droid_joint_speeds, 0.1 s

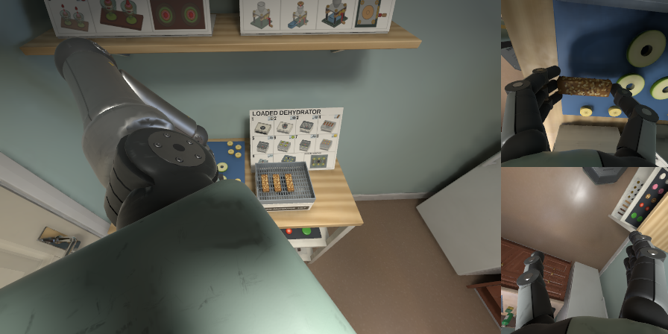R joints -36 139 49 109 -77 36 58, 489 -271 459, 0 0 -100, 0 100 0, 126, tips 0 -75 145, 23 74 147, 0 74 147, -23 74 147. L joints 54 102 -111 119 -35 -17 -25, 183 502 60, 1 -1 -100, 51 86 0, 80, tips 0 50 145, 23 -44 146, 0 -48 146, -23 -44 146. Torso joints 924. Base. Head 58 52. Camera 93 66 783, 33 52 -79, 85 -53 0

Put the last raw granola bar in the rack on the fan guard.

[-0.01, 0.01, 0.00, -0.01, 0.01, 0.00, 0.00, 0.00, 0.000, 0.000, 0.000, 0.000, 0.000, 0.000, 0.000, 0.000, 0.000, 0.000, 0.000, 0.000, 0.37, -0.12, 0.44, 0.22, -0.86, 0.01, 0.56, 0.49, 0.000, -0.018, -0.001, 0.000, 0.011, 0.000, 0.000, 0.000, 0.000, 0.000, 0.000, 0.000, 0.002, 0.000, 0.000, 0.00, 0.00, 0.00]
